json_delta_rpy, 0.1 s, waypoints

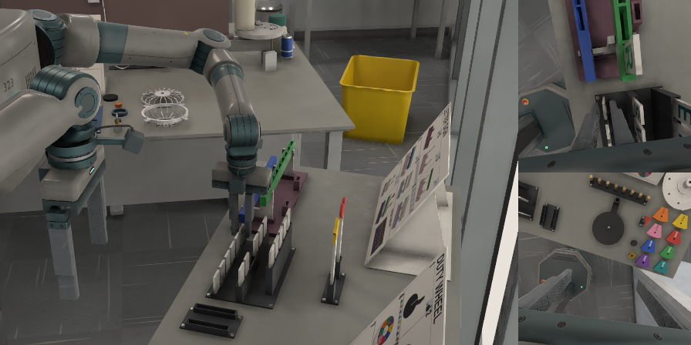R 363 -382 333, 0 0 -100, 0 -100 0, 128. L 530 187 43, 0 1 -100, 99 -16 0, 21. Base. Camera 682 -1197 921, -7 88 -46, 100 9 2

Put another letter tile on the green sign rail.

{"right": {"position": {"x": -0.2, "y": 0.9, "z": 0.4}, "rotation": {"roll": 0.0, "pitch": -0.1, "yaw": 0.0}}, "left": {"position": {"x": -0.1, "y": 0.6, "z": 0.9}, "rotation": {"roll": -0.3, "pitch": 0.2, "yaw": -0.4}, "grip": 0.02}, "base": {"forward": 0.1, "left": -0.1, "turn_left": 0.0}}
